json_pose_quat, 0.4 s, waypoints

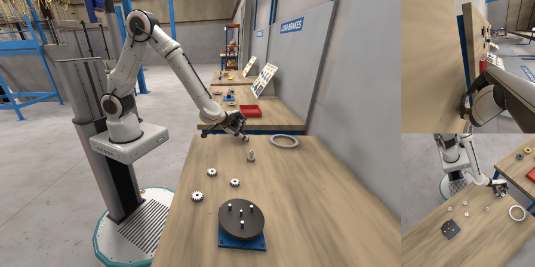R 570 348 17, 67 35 -66, -48 88 -2, 17, tips 22 39 176, 21 94 178, 9 62 97, -14 57 87, -30 57 78. Base. Camera 832 -486 470, -49 75 -45, 85 52 -5
{"arm": {"position": [0.570, 0.348, 0.017], "rotation": [0.403, -0.231, 0.881, 0.093], "gripper": 0.017, "thumb": [0.022, 0.039, 0.176], "index": [0.021, 0.094, 0.178], "middle": [0.009, 0.062, 0.097], "ring": [-0.014, 0.057, 0.087], "little": [-0.030, 0.057, 0.078]}, "base": [0.000, 0.000, 0.000]}

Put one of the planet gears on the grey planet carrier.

{"arm": {"position": [0.570, 0.346, 0.021], "rotation": [0.402, -0.230, 0.882, 0.091], "gripper": 0.003, "thumb": [0.023, 0.062, 0.170], "index": [0.025, 0.070, 0.171], "middle": [0.009, 0.062, 0.090], "ring": [-0.014, 0.059, 0.082], "little": [-0.030, 0.059, 0.073]}}
